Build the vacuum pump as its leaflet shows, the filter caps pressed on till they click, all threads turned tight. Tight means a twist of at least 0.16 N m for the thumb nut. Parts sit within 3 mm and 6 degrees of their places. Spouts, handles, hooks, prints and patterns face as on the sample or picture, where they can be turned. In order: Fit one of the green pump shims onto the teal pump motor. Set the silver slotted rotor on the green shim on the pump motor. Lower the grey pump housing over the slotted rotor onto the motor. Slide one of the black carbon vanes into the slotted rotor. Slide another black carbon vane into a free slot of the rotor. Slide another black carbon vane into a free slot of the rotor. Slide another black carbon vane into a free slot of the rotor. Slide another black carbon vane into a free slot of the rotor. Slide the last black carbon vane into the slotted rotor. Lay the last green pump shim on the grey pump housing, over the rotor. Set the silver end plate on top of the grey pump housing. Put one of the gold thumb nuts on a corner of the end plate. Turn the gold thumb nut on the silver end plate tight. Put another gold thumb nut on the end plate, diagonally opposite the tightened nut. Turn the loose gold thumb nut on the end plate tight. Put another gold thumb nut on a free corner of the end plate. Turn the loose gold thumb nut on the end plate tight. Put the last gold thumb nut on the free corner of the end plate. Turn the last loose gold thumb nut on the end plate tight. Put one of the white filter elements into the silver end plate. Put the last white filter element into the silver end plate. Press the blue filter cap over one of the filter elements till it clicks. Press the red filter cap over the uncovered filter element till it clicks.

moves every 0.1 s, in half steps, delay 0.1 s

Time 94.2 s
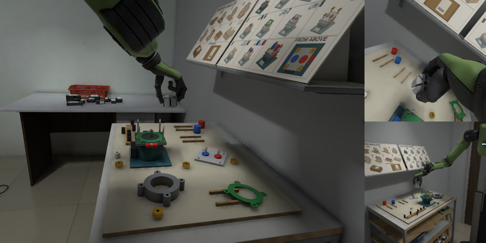C517 R490542443509599508591489539045t516516624i524575625m506575625r490543556e478488356

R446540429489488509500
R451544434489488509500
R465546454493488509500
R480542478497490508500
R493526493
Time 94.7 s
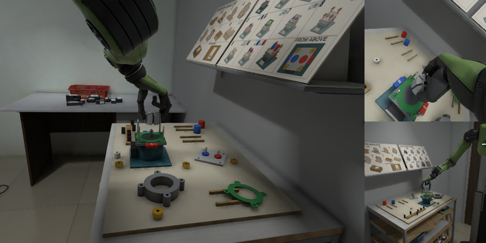C517 R480553428501600501587499549045t516516624i524575625m506575625r490543556e476489344

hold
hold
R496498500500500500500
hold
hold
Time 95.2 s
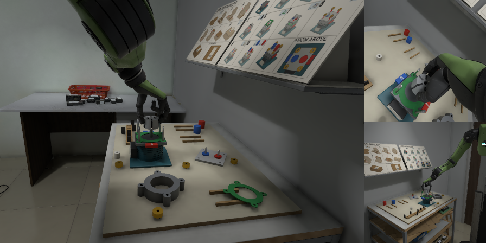C517 R479554428500600501587499549045t516516624i524575625m506575625r490543556e475489344

hold
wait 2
R498504500498496500500
R500508500496494500500
R500506500
hold
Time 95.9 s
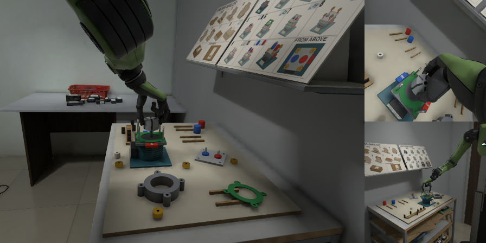C517 R479556428500600499586500552045t516516624i524575625m506575625r490543556e475490344

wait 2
Rt500524495m500489497
hold
R500500500
R500502500
R498504500e500506500
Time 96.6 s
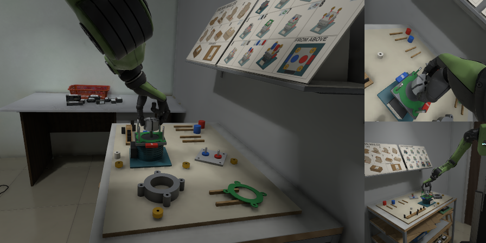C517 R480556428500600499586500552045t515516624i524575625m506576625r490543556e475490344

R498504500e502512500
R498506500e502510500
R498506500e500508500
R498506498e502510500
R500508500e502512500
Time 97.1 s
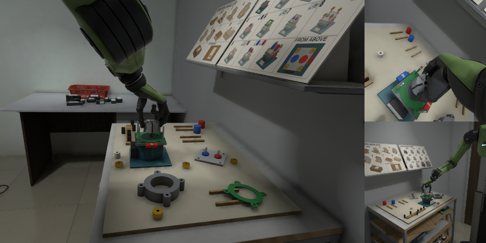C517 R479558428500600499586500552045t515516624i524575625m506576625r490543556e475492344

R500508500e502512500
R498508500e500510500
R498508500e500510500
R498508500t502524495m499488497e500510500
R498508500e500510500
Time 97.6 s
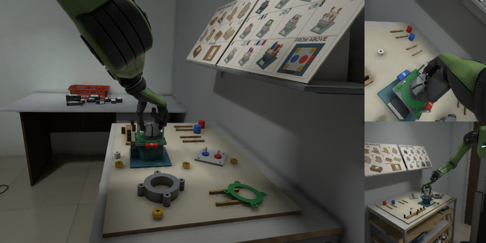C517 R479561428500600499586500552045t515516624i524575625m506576625r490543556e475495344

R498506500e502512500
R500506500e504510500
R500506500e500508500
R498504500e500506500
R498504500e500506500
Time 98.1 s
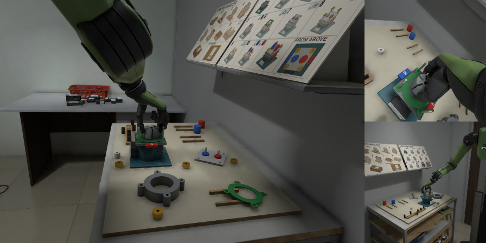C517 R479563428500600499586500552045t515516624i524575625m506576626r490543556e475497344

Re502504500
R500502498
hold
hold
hold
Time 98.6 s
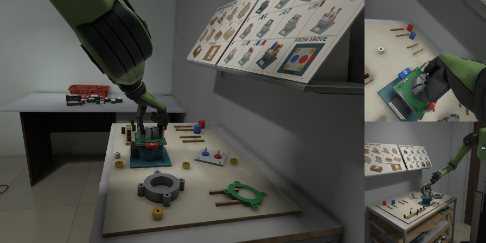C517 R479563428500600499586500552045t515516624i524575625m506576625r490543556e475497344

R498502500t501515498i499493499m500493498
Rt500503500i500499500m500499500
Rt500499500i500501500m500501500
Rt500498500i500502500m500502500
Rt500497500i500503500m500503500
Rt500494500i500506500m500506500r500499501
Ri500507500m500507500r500499505
Rt500497500r500497507
Ri500502500m501502500r500498507
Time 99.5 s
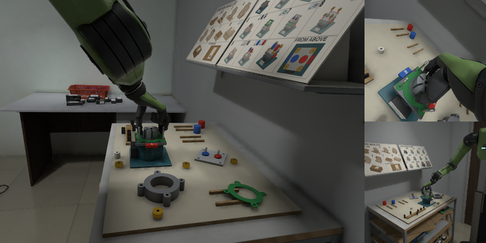C517 R479564428500600499586500552061t515509625i524584626m506584626r490542559e475498344

hold
Rr500500503
Rt500501500
hold
R500500500
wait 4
R502500500
hold
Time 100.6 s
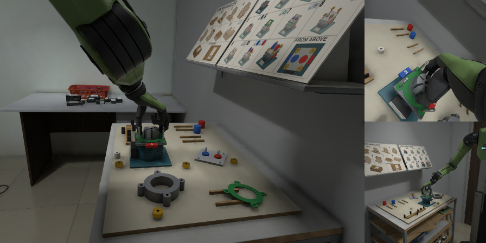C517 R479564428500600499586500552061t515509625i524585626m506585626r490540566e475498344

hold
hold
R498472500500502496500
R498450500503504492500
R498464500
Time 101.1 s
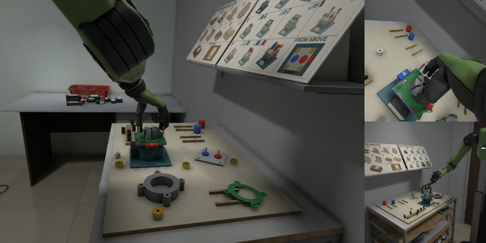C517 R480558428503600500586498550061t515509625i524585626m507585626r490540566e477495344

R498488500
hold
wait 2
Rt500495500i500507499m500503499r500500501
Rt499480498i499522494m499515497r499502515
Rt500465490i498531490m499528493r497525542
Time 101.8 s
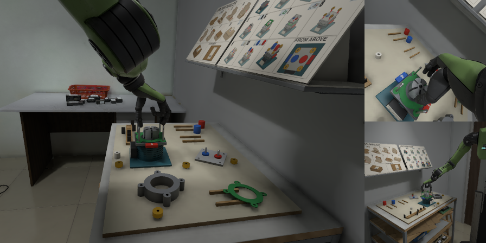C517 R479557428503600500586497550068t515506625i524590625m506587625r490540567e478495344

Rt499464484i497535483m498535487r497561545
Rt500475484m498530486r498586518
Rt500489491i499512492r500564495
hold
Rt500499498r501508495
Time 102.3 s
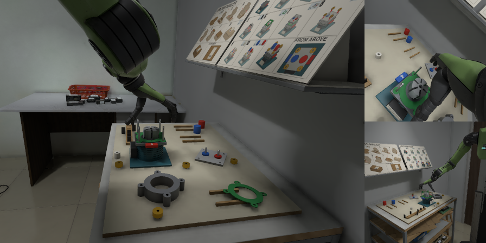C517 R479557428503600500586497550096t515464608i521630607m504630609r487628606e478495345

R500498500
R500490500t500499499e502492500
R500474500e502476500
R500462500e500462500
R500464500e500462500
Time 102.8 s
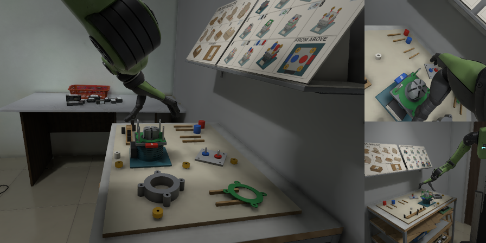C517 R479553428504600501586497550096t515464606i521630607m504631609r488630605e478490345

R500476500e500474500
hold
hold
hold
hold
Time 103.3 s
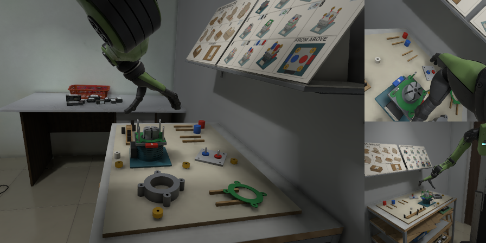C517 R480549428504600500586497550096t515464606i521630607m504631609r488630605e478487345

R504502480500508500500t500502502i500497502m500496502r500498502
R508508461500518502500t500509508i500489509m500488509r500490509
R514518445500526502500t500512510i500488510m500488510r500488510
R518524434498532502500t500511508i500488509m500488509r500487509
R520530428498534502500t500508505i500488508m500489508r500488508
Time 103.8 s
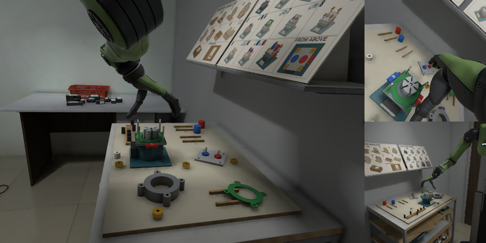C517 R482551419503600500593498537096t515473615i521619616m504619618r488620614e479485340

R518536428500534502500i500494503m500494503r500495503
R520540428500534502500t500503502i500495503m500495503r500495503
R520542426500534500500t500504502m500498501
R522546426500534500500i500499500m500499500
R522550428502534500500t500503501i500495502m500497501
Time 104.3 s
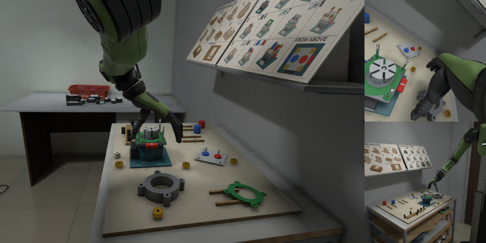C517 R487562398501600499600499505096t515482620i521610622m504610624r488610620e478483331

R522554428502534500500i500499500m500499500
R520556430500532500500t500504501i500498501m500499500
R516548443500526500500t500501501i500502500m500501500
R510534463500520500500
R504518482500510500500
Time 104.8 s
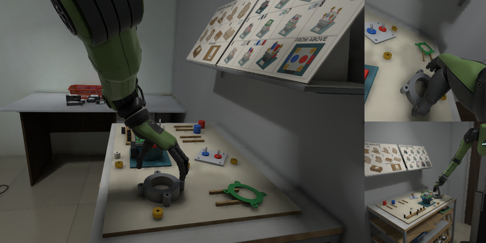C517 R493576381501600500597499476096t515485621i521609623m504609624r488610620e473486326

hold
hold
hold
R502520500500506502500
R502538500500512502500
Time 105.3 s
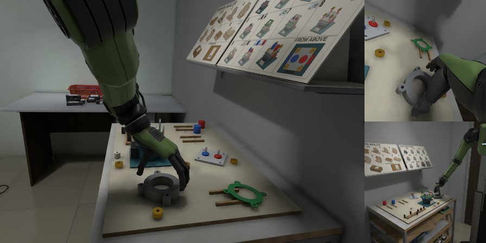C517 R493579379501600500596499472096t515485622i521609623m504609624r488610620e471487327

R500528502
R500508502
R498500500500500500500
R498500498
hold
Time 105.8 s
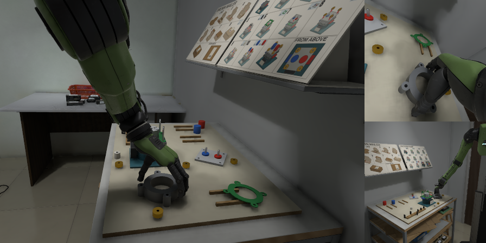C517 R493583379500600500595500468096t515485622i521609623m504609624r488610620e469490328

hold
Rt500505502i500493502m500495501r500495501
hold
Rt500505502i500496502m500495501
Rt500504501i500496500m500494500r500493501
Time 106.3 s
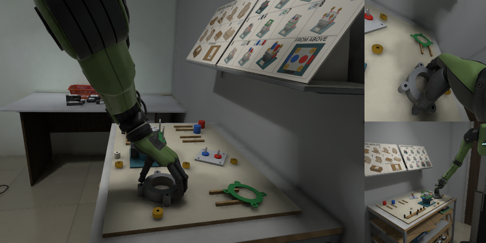C517 R493583379500600500595500468096t515489623i521603625m504604625r488605621e469490328

Ri500493501m500494501
Rt500506500i500499500m500494500r500495500
Rt500502501i500499501m500499500r499495500
Rt501517504i500490502m500496500r499495500
Rt501532504i499479502m500491500
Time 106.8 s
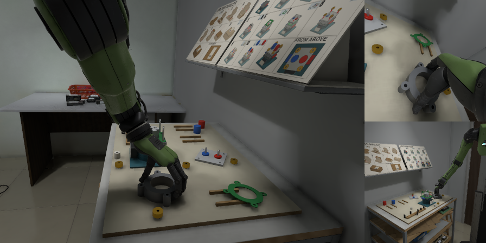C517 R493583379500600500595500468091t515494625i521600625m504600625r487595622e469490328

Rt501544501i499472501m500486500
Rm500486500
Ri499473501m501485500r501494500
Rt502541500
Ri499472501r501494500
hold
R500488502500498498500
R500466502500494496500
R494444513499490494500
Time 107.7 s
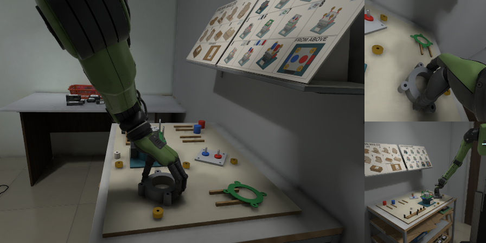C517 R494580380501600500595499470088t516496625i521598625m504599625r487593622e471488327

R486424533499484494500
R482420550498480496500
R481426558498478496500
R483434562498478498500t500541500
R485434565498476496500
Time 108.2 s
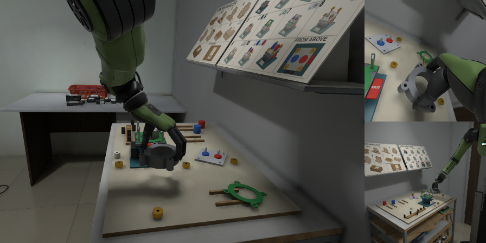C517 R491561393506600499599494488088t516496625i521598625m504599625r487593622e478483331

R486440553498478496500
R486448535500482498500
R488464515502490498500
hold
Rt499540500
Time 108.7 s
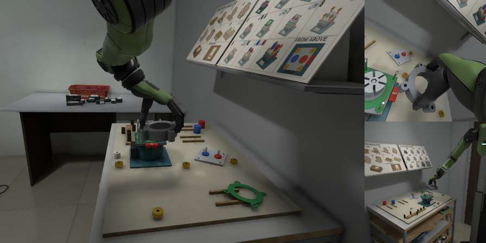C517 R489551401509600500600491501088t515495625i521598625m504599625r487593622e482480335

R496496500
hold
B500500498
B500500495
B500500494
